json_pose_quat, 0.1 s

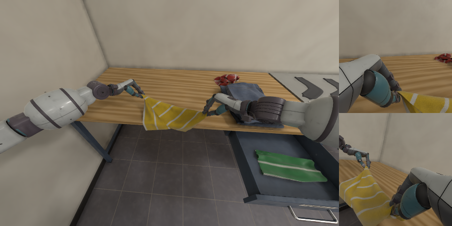R 676 -150 911, 17 48 -86, 82 42 39, 0, tips 18 48 154, 30 60 154, 6 64 154. L 834 246 885, 19 -62 -76, -96 3 -27, 0, tips 18 -47 154, 30 -61 154, 5 -60 154. Base. Head 5 45. Camera 235 7 1328, 70 6 -71, 9 -100 0
{"right": {"position": [0.676, -0.150, 0.911], "rotation": [0.048, -0.471, -0.841, -0.261], "gripper": 0.000, "thumb": [0.018, 0.048, 0.154], "index": [0.030, 0.060, 0.154], "middle": [0.006, 0.064, 0.154]}, "left": {"position": [0.834, 0.246, 0.885], "rotation": [0.142, 0.620, -0.704, 0.317], "gripper": 0.000, "thumb": [0.018, -0.047, 0.154], "index": [0.030, -0.061, 0.154], "middle": [0.005, -0.060, 0.154]}, "base": [0.000, 0.000, 0.000], "head": [0.087, 0.785]}

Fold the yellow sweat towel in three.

{"right": {"position": [0.684, -0.150, 0.907], "rotation": [0.046, -0.475, -0.840, -0.257], "thumb": [0.025, 0.082, 0.140], "index": [0.028, 0.042, 0.146], "middle": [0.007, 0.054, 0.150]}, "left": {"position": [0.863, 0.240, 0.878], "rotation": [0.139, 0.623, -0.703, 0.315], "thumb": [0.025, -0.080, 0.140], "index": [0.029, -0.041, 0.146], "middle": [0.007, -0.051, 0.150]}}
